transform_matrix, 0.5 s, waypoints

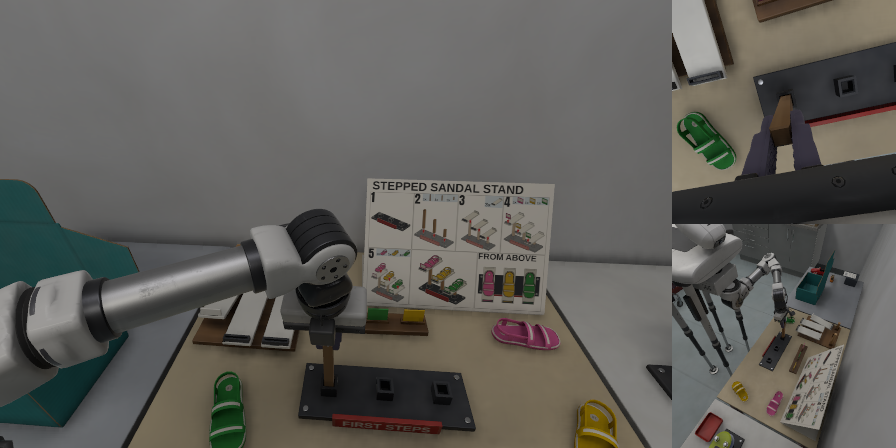R 576 19 156, 19 -2 -98, -6 -100 1, 15. Base. Camera 259 1 590, 83 1 -56, 2 -100 0
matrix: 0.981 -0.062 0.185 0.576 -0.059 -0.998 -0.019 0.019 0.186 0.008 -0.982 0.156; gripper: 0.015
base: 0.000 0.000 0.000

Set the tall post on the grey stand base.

matrix: 0.981 -0.062 0.185 0.576 -0.059 -0.998 -0.020 0.019 0.186 0.009 -0.983 0.156; gripper: 0.040
